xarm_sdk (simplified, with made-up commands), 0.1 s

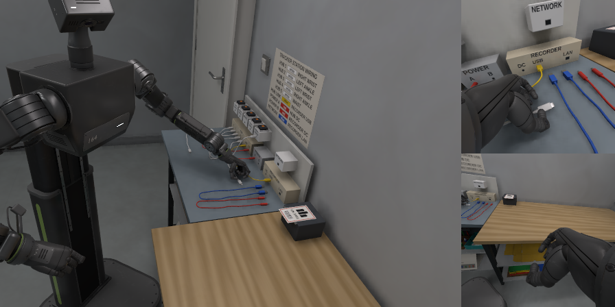R 270 -317 181, -13 51 -85, 97 26 0, 14, tips 14 20 90, 14 58 91, 6 36 62, -8 34 55, -18 33 50. L 413 459 14, 37 -35 -86, -70 -72 -1, 13, tips 14 -21 90, 14 -58 91, 5 -36 62, -8 -34 56, -18 -33 50. Base. Camera 802 -715 843, -31 81 -49, 91 41 10
right.set_servo_cartesian([269.6, -316.6, 180.7, 179.8, -32.0, 105.0])
right.set_gripper_position(151)
right.move_thumb(14.3, 20.1, 90.4)
right.move_index(14.1, 57.9, 91.3)
right.move_middle(5.7, 36.3, 62.0)
right.move_ring(-8.3, 34.3, 55.1)
right.move_little(-18.1, 32.9, 50.3)
left.set_servo_cartesian([413.0, 458.8, 13.5, -179.6, -30.8, -44.4])
left.set_gripper_position(139)
left.move_thumb(14.2, -21.2, 90.5)
left.move_index(14.2, -57.5, 91.3)
left.move_middle(5.3, -36.5, 62.3)
left.move_ring(-8.2, -33.8, 55.7)
left.move_little(-18.0, -32.7, 50.3)
base.move(0.0, 0.0, 0.0)

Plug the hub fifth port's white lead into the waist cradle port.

right.set_servo_cartesian([269.7, -316.6, 180.6, 179.8, -32.1, 105.0])
right.move_thumb(14.2, 20.2, 90.4)
right.move_index(14.0, 57.8, 91.3)
right.move_middle(5.7, 36.2, 61.3)
right.move_ring(-8.4, 34.3, 54.5)
right.move_little(-17.9, 32.9, 50.4)
left.set_servo_cartesian([414.0, 453.7, -1.6, -179.6, -30.9, -44.3])
left.move_thumb(13.9, -20.8, 89.8)
left.move_index(14.1, -57.5, 90.9)
left.move_middle(5.8, -36.5, 62.2)
left.move_ring(-8.2, -33.7, 55.0)
left.move_little(-17.5, -32.8, 50.7)
